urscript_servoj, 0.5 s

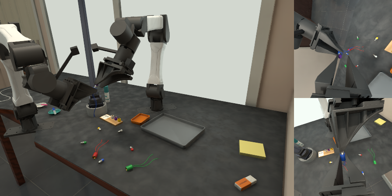R joints 29 9 96 65 38 97, 282 9 221, -29 74 -60, 90 42 9, 13. L joints 38 -17 106 52 75 85, 266 34 236, 31 -56 -76, -56 54 -63, 27. Camera 947 42 444, -90 21 -38, 25 97 -5
servoj([0.5093, 0.1598, 1.6674, 1.1359, 0.6567, 1.6854]) # right
rq_move(211) # right
servoj([0.6547, -0.2902, 1.8588, 0.9143, 1.3125, 1.4826]) # left
rq_move(164) # left

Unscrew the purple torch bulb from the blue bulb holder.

rq_move(245) # right
servoj([0.7421, -0.1493, 1.6309, 0.9722, 1.4147, 0.5971]) # left
